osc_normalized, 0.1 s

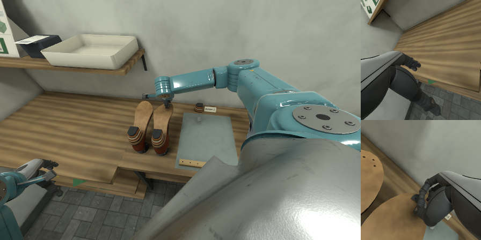R 527 -341 166, 2 0 -100, 65 -76 1, 0, tips 18 39 101, 21 50 102, 6 44 70. L 479 185 188, 0 0 -100, -100 0 0, 96, tips 15 12 123, 21 -106 124, 4 -106 125. Base. Head -42 49. Camera 105 -51 628, 49 -44 -76, -67 -74 0

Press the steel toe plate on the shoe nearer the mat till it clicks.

[0.000, 0.000, 0.000, 0.000, 0.000, 0.000, 1.00, 0.000, 0.000, 0.000, 0.000, 0.000, 0.000, 0.000, 0.000, -0.010, 0.000, 0.000, 0.000, 0.000, 0.000, 0.000, -1.00, 0.000, 0.000, 0.000, 0.000, 0.000, 0.000, 0.000, 0.000, 0.000, 0.000, 0.000, 0.000, 0.000, 0.000]
